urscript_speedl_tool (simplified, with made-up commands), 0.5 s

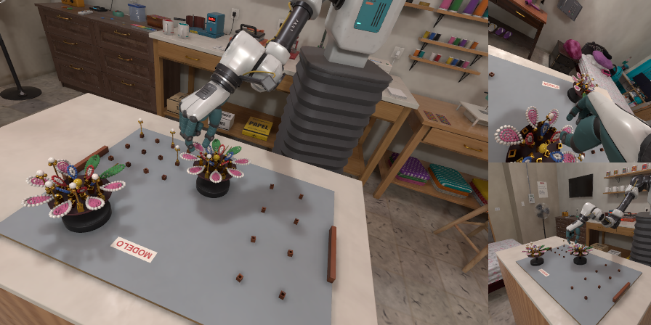R -51 326 474, -4 100 -4, -73 -6 -68, 12, tips 15 28 125, 15 66 125, 6 44 74, -10 40 66, -21 39 59. Base. Camera 475, 10 60 79, 99 -16 0

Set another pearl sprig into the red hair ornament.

speedl(in_tool([-0.218, 0.010, -0.008, 0.02, -0.03, 0.47]), a=5)
rq_move(223)
set_thumb([0.000, 0.000, 0.000])
set_index([0.000, 0.000, 0.000])
set_middle([0.000, 0.000, 0.000])
set_ring([0.000, 0.000, 0.000])
set_little([0.000, 0.000, 0.000])
set_base([0.000, 0.000, 0.000])
